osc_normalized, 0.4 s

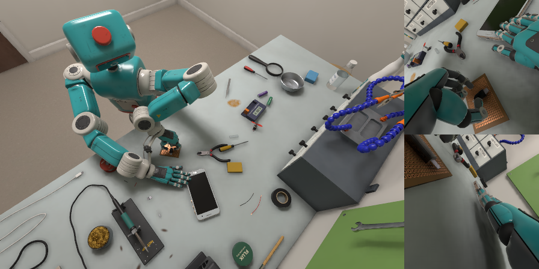R 400 230 735, 4 36 -93, 9 93 36, 20, tips 37 69 49, 18 95 64, 3 102 66, -12 96 64, -26 81 57. L 312 212 778, 20 -7 -98, 11 -99 9, 9, tips 11 -17 72, 11 -44 73, 4 -29 49, -7 -27 43, -14 -26 38. Camera 581 309 1384, -49 2 -87, -5 100 5

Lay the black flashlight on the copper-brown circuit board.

[0.000, 0.000, 0.000, 0.000, 0.000, 0.000, 0.85, 0.000, 0.000, 0.000, 0.000, 0.000, 0.000, 0.000, 0.000, 0.000, 0.000, 0.000, 0.000, 0.000, 0.000, 0.000, -0.003, 0.001, 0.106, 0.000, 0.000, 0.000, 0.71, 0.000, 0.000, 0.000, 0.000, 0.000, 0.000, 0.000, 0.000, 0.000, 0.000, 0.000, 0.000, 0.000, 0.000, 0.000]
